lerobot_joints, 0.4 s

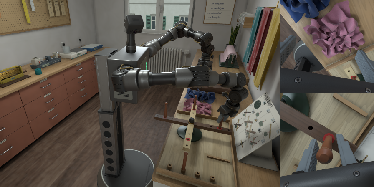R joints 101 5 -121 51 -68 44 14, 635 -116 162, -17 24 -96, 81 58 0, 34. L joints 126 36 -129 94 -72 27 0, 551 349 271, 0 0 -100, 61 -79 0, 110. Torso joints 738. Base. Camera 353 -1089 789, -19 87 -45, 98 22 0
{"right_j1.pos": 100.8, "right_j2.pos": 5.3, "right_j3.pos": -120.9, "right_j4.pos": 51.1, "right_j5.pos": -68.0, "right_j6.pos": 43.6, "right_j7.pos": 14.3, "right_grip.pos": 31, "left_j1.pos": 126.5, "left_j2.pos": 36.3, "left_j3.pos": -129.2, "left_j4.pos": 94.1, "left_j5.pos": -72.2, "left_j6.pos": 27.3, "left_j7.pos": -0.3, "left_grip.pos": 100, "t1.pos": 737.8, "forward.pos": 0.0, "left.pos": 0.0, "turn_left.pos": 0.0}

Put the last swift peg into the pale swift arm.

{"right_j1.pos": 111.4, "right_j2.pos": 6.5, "right_j3.pos": -123.9, "right_j4.pos": 55.3, "right_j5.pos": -71.0, "right_j6.pos": 51.7, "right_j7.pos": 14.9, "right_grip.pos": 31, "left_j1.pos": 126.5, "left_j2.pos": 36.3, "left_j3.pos": -129.2, "left_j4.pos": 94.1, "left_j5.pos": -72.2, "left_j6.pos": 27.2, "left_j7.pos": -0.2, "left_grip.pos": 100, "t1.pos": 738.1, "forward.pos": 0.0, "left.pos": 0.0, "turn_left.pos": 0.0}
